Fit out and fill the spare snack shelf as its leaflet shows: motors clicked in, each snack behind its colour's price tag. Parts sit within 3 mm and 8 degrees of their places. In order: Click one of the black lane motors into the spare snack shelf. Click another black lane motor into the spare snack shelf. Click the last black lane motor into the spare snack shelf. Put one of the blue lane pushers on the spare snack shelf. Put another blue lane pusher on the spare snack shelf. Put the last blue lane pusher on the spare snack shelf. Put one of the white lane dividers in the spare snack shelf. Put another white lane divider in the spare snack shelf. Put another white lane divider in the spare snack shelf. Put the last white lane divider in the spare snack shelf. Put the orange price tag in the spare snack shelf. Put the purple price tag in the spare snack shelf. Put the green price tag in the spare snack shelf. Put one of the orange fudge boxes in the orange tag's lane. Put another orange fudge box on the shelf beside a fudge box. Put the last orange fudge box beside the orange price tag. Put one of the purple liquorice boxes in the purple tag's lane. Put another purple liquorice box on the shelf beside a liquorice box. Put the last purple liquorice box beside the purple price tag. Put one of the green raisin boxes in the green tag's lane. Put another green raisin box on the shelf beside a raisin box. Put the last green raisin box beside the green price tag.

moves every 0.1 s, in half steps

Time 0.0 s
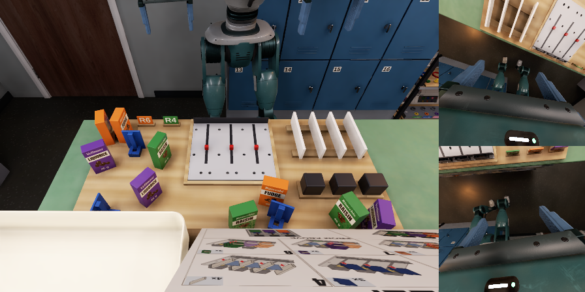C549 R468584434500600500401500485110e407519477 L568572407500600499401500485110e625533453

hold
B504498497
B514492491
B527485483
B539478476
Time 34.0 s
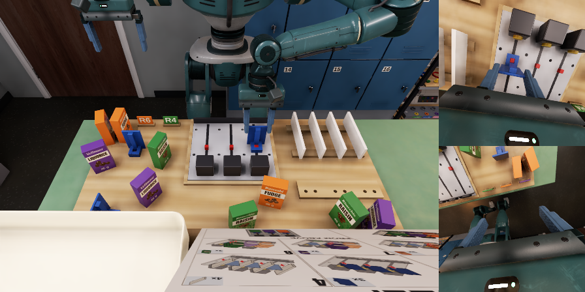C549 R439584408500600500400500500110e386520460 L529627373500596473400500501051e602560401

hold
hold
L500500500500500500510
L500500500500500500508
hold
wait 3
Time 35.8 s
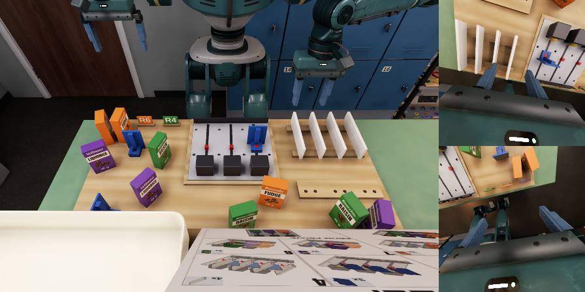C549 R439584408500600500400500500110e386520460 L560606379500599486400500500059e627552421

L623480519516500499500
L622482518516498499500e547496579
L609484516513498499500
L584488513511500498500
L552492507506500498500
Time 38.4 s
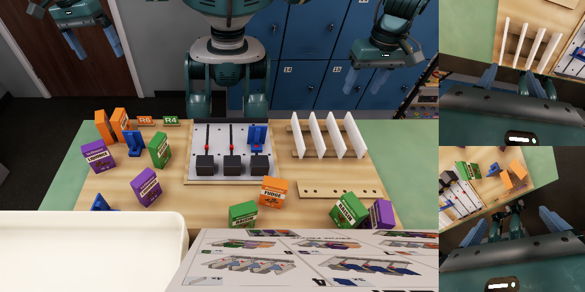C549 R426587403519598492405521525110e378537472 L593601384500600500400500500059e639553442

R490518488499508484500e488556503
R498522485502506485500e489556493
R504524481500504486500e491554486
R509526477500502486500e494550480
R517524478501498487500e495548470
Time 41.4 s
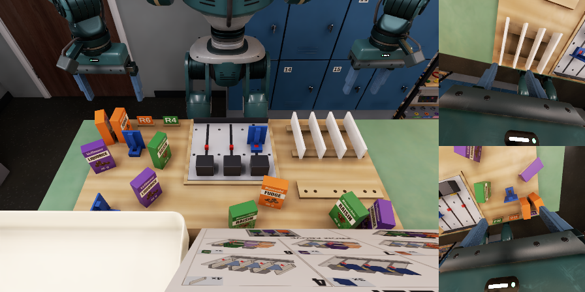C549 R440596374500600500400500502110e390542429 L593601384500600500400500500059e639553442

hold
R500502500500500500460
R500516500500500500460
R500536500502500499460
R499560503501500497463
R499578503
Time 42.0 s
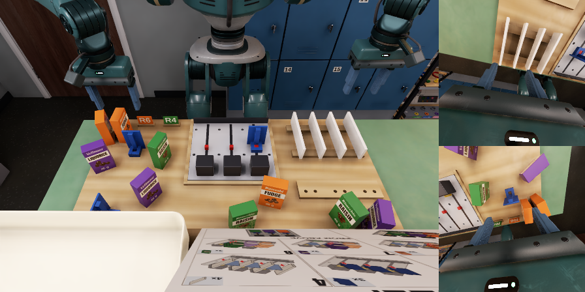C549 R440604374500600500400500502082e389544428 L593601384500600500400500500059e639553442

R499574503500498500500
R500556500
R500532500
R500512500
hold
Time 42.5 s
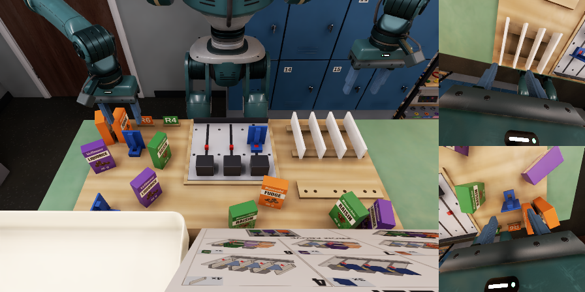C549 R440616374500600500400500501063e389549427 L593601384500600500400500500059e639553442

hold
hold
R503514501
R503532501499502498500e502504496
R503546501
R502548499
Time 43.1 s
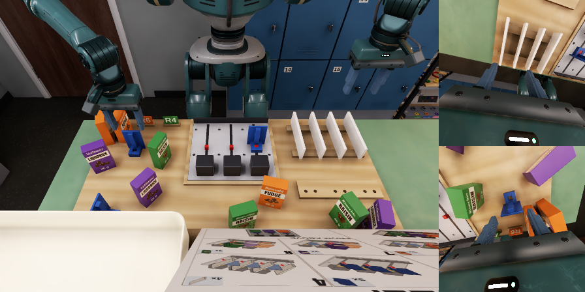C549 R441624374501600500400501502063e390550426 L593601384500600500400500500059e639553442

R503546501
R503536501
R500520500
hold
hold
hold
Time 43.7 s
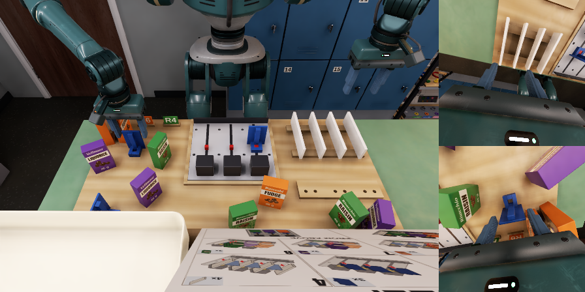C549 R441630374501600500400501502063e391553425 L593601384500600500400500500059e639553442

R500500500500500500482
hold
hold
hold
hold
hold
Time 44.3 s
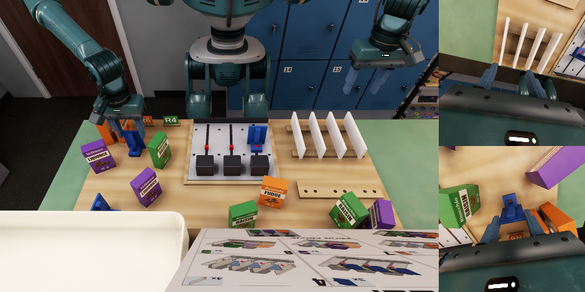C549 R441630374501600500400501502051e391553425 L593601384500600500400500500059e639553442

R500486500500500500490
R503462501
R514430500
R532402499
R549390500e522454482
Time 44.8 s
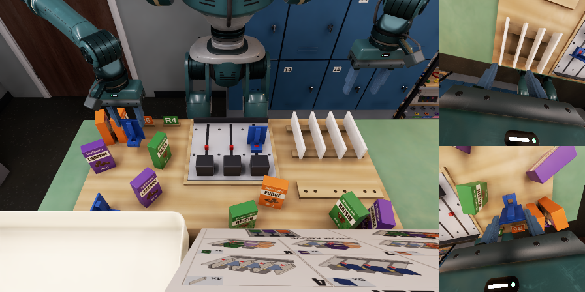C549 R444616374501600500400501502051e391549425 L593601384500600500400500500059e639553442

R564392500e534448471
R585420501e547456458
R610464502e564468443
R624498502
R630516501
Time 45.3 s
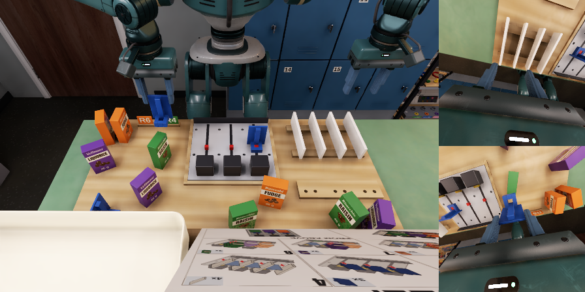C549 R469600374500600500400500502051e405538413 L593601384500600500400500500059e639553442

R627530503499498498500
R623544503
R618554504e598520450
R615556503e605522457
R595556501e590524470
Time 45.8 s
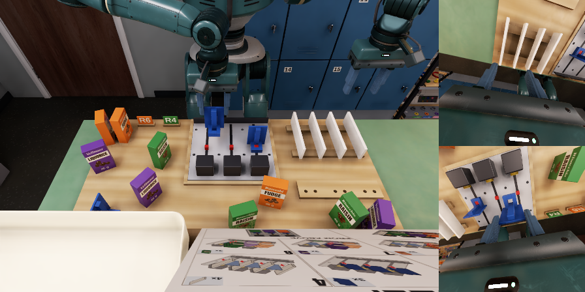C549 R502611375500600500400500502051e432542398 L593601384500600500400500500059e639553442

R565556502
R533542500501498497500
R512524500
hold
hold
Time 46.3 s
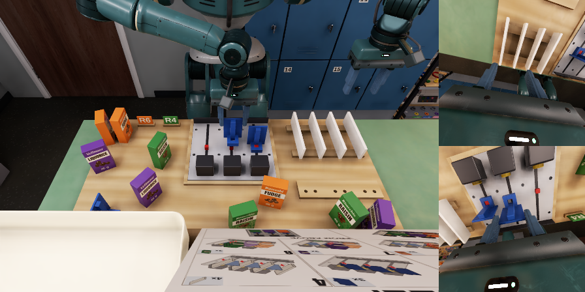C549 R511620375501600501400501501051e441547395 L593601384500600500400500500059e639553442

hold
hold
R496502498498502501500
R493504497
R496508498498500501500
R500514500
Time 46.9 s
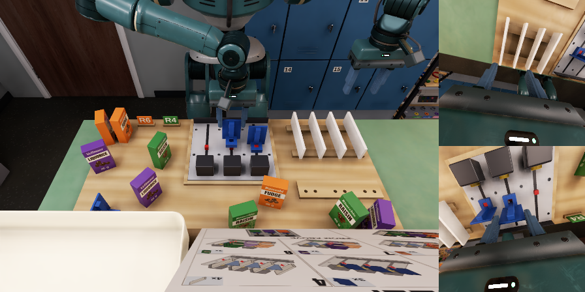C549 R511622375500600500400500501051e441547395 L593601384500600500400500500059e639553442

R501516502
R500516500
R500516500
R500518500
R500516500
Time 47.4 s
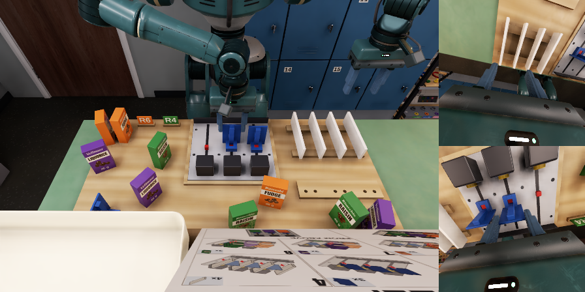C549 R511626375500600499400500501051e442550395 L593601384500600500400500500059e639553442

R500512500
hold
hold
R500502500500500500510
R498502501500500500508
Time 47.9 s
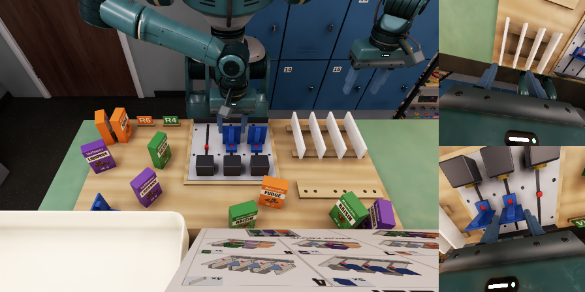C549 R511627375500600499400500501055e442551395 L593601384500600500400500500059e639553442

hold
R500498500
hold
hold
R500494500
